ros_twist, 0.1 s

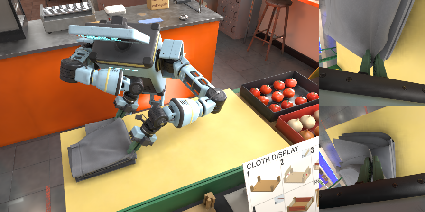R 400 33 878, 32 -45 -83, -48 68 -55, 6. L 583 169 872, 37 -52 -77, -44 63 -64, 8. Base. Camera 1216 482 1702, -74 -21 -64, -24 97 -3

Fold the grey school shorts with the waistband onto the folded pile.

right_twist: {linear: {x: 0.000, y: 0.000, z: 0.000}, angular: {x: 0.00, y: 0.00, z: 0.00}}
right_gripper: {position: 0.005}
left_twist: {linear: {x: 0.000, y: 0.000, z: 0.000}, angular: {x: 0.00, y: 0.00, z: 0.00}}
left_gripper: {position: 0.004}
cmd_vel: {linear: {x: 0.000, y: 0.000}, angular: {z: 0.00}}
